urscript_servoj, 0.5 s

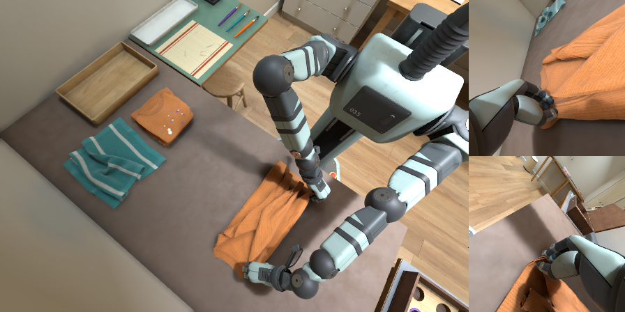R joints 116 13 40 123 3 8 -78, 342 31 805, -1 2 -100, 8 100 2, 0, tips 14 36 103, 18 48 106, 4 48 104, -11 43 102. L joints 83 -8 46 12 16 -47 -80, 678 3 794, 2 -3 -100, -51 86 -3, 10, tips 13 -30 104, 17 -53 105, 4 -52 105, -11 -48 102. Torso joints 664. Base. Camera 702 -131 1616, -33 -18 -93, -61 79 7
servoj([2.0283, 0.2229, 0.6964, 2.1515, 0.0586, 0.1313, -1.3653]) # right
rq_move(255) # right
set_thumb([0.014, 0.036, 0.103]) # right
set_index([0.018, 0.048, 0.106]) # right
set_middle([0.004, 0.048, 0.104]) # right
set_ring([-0.011, 0.043, 0.102]) # right
servoj([1.4494, -0.1430, 0.8010, 0.2149, 0.2853, -0.8178, -1.4046]) # left
rq_move(225) # left
set_thumb([0.013, -0.030, 0.104]) # left
set_index([0.017, -0.053, 0.105]) # left
set_middle([0.004, -0.052, 0.105]) # left
set_ring([-0.011, -0.048, 0.102]) # left
set_torso([0.664])
set_base([0.000, 0.000, 0.0000])

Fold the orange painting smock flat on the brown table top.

servoj([2.1339, 0.1135, 0.7130, 2.1456, 0.2111, 0.0439, -1.2067]) # right
set_thumb([0.015, 0.049, 0.097]) # right
set_index([0.017, 0.036, 0.101]) # right
set_middle([0.003, 0.044, 0.103]) # right
set_ring([-0.010, 0.042, 0.102]) # right
servoj([1.4413, -0.1429, 0.7783, 0.2117, 0.2569, -0.8225, -1.3758]) # left
rq_move(215) # left
set_thumb([0.013, -0.029, 0.104]) # left
set_index([0.017, -0.054, 0.105]) # left
set_middle([0.004, -0.052, 0.104]) # left
set_ring([-0.011, -0.049, 0.102]) # left
set_base([0.000, 0.000, 0.0005])
